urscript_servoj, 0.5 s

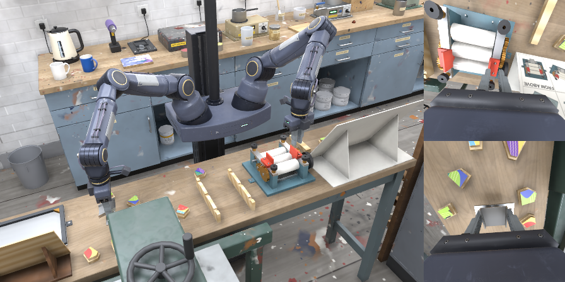R joints 58 49 34 56 -44 71 -109, 468 -608 95, 0 0 -100, 99 -11 0, 54. L joints 17 42 42 98 -51 66 -126, 477 139 150, 1 0 -100, -12 99 0, 17. Torso joints 585. Base. Camera 1437 -579 964, -77 29 -57, 38 92 -5
servoj([1.0119, 0.8606, 0.6020, 0.9826, -0.7644, 1.2452, -1.8979]) # right
rq_move(130) # right
servoj([0.3013, 0.7363, 0.7263, 1.7133, -0.8974, 1.1528, -2.2043]) # left
rq_move(215) # left
set_torso([0.585])
set_base([0.000, 0.000, 0.0000])

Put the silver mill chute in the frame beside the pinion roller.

servoj([0.9813, 0.5853, 0.5766, 1.4853, -0.7099, 1.0761, -1.3950]) # right
rq_move(154) # right
servoj([0.4127, 0.5538, 0.6575, 1.8244, -0.7772, 1.0836, -1.7282]) # left
rq_move(200) # left
set_base([0.000, 0.000, 0.0003])
